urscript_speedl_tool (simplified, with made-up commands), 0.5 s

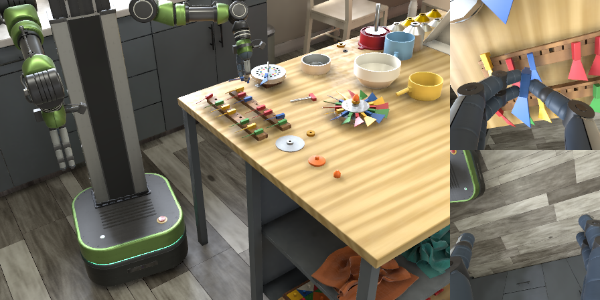R -480 765 1157, 0 100 0, 35 0 -94, 126, tips 0 -75 146, 12 74 147, -12 74 147. L 25 893 1797, 0 100 2, 23 2 -97, 8, tips 0 13 145, 12 -12 146, -12 -12 146. Base. Camera 1810, -3 56 82, 100 6 0

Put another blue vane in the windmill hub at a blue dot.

right: speedl(in_tool([0.001, 0.000, 0.000, 0.00, 0.00, 0.00]), a=5)
right: rq_move(0)
right: set_thumb([0.000, 0.000, 0.000])
right: set_index([0.000, 0.000, 0.000])
right: set_middle([0.000, 0.000, 0.000])
left: speedl(in_tool([0.096, -0.211, 0.006, 0.01, 0.01, 0.58]), a=5)
left: rq_move(255)
left: set_thumb([0.000, 0.000, 0.000])
left: set_index([0.000, 0.000, 0.000])
left: set_middle([0.000, 0.000, 0.000])
set_base([0.000, 0.000, 0.000])
